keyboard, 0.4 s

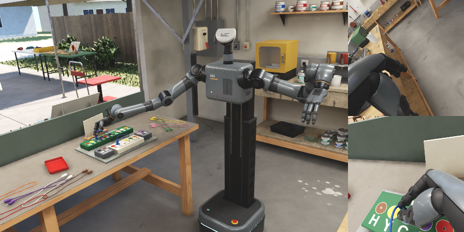R -587 790 1974, -32 68 -66, -81 18 57, 0, tips 17 36 124, 24 54 126, 6 44 75, -13 40 66. L 616 520 1369, 0 100 0, 67 0 74, 96, tips 17 13 122, 29 -106 123, 6 -107 125, -18 -107 121. Base. Camera 879, -2 33 94, 100 6 0

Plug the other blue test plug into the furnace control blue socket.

R> f9 w1 thumb 1 14 -3 index -1 -13 -5 middle 0 0 -5 ring 0 -1 -4
